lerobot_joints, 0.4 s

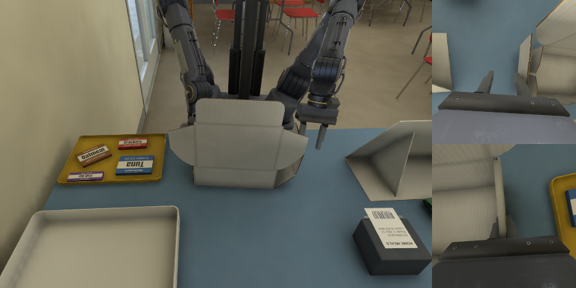R joints -26 22 -13 117 -43 28 44, 471 -141 26, 41 2 -91, 4 -100 0, 9. L joints -9 6 -1 110 -25 47 23, 455 208 116, 36 -7 -93, 4 -100 9, 46. Torso joints 353. Base. Camera 1156 -13 665, -77 -8 -63, -11 99 1
{"right_j1.pos": -26.0, "right_j2.pos": 21.9, "right_j3.pos": -12.5, "right_j4.pos": 117.2, "right_j5.pos": -42.5, "right_j6.pos": 27.5, "right_j7.pos": 44.1, "right_grip.pos": 8, "left_j1.pos": -9.4, "left_j2.pos": 6.5, "left_j3.pos": -0.6, "left_j4.pos": 110.3, "left_j5.pos": -25.2, "left_j6.pos": 46.5, "left_j7.pos": 23.4, "left_grip.pos": 42, "t1.pos": 352.9, "forward.pos": 0.0, "left.pos": 0.0, "turn_left.pos": 0.0}

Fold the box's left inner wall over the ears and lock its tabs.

{"right_j1.pos": -28.1, "right_j2.pos": 22.7, "right_j3.pos": -15.5, "right_j4.pos": 119.1, "right_j5.pos": -46.8, "right_j6.pos": 24.0, "right_j7.pos": 48.8, "right_grip.pos": 7, "left_j1.pos": -9.6, "left_j2.pos": 9.0, "left_j3.pos": 3.8, "left_j4.pos": 115.8, "left_j5.pos": -9.1, "left_j6.pos": 30.2, "left_j7.pos": 23.0, "left_grip.pos": 63, "t1.pos": 352.0, "forward.pos": 0.0, "left.pos": -0.1, "turn_left.pos": 0.0}
